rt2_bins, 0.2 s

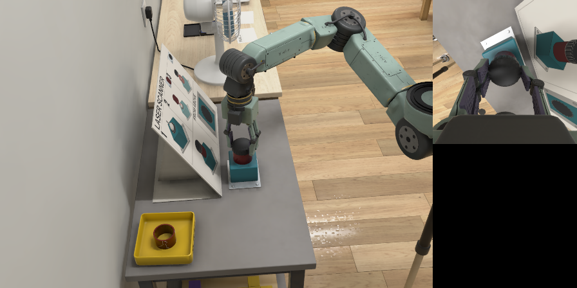R 684 30 117, 0 0 -100, 99 -15 0, 55. Base. Camera 438 976 954, 24 -72 -65, -96 -26 -7

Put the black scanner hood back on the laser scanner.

0 128 128 128 128 128 130 156 128 128 128
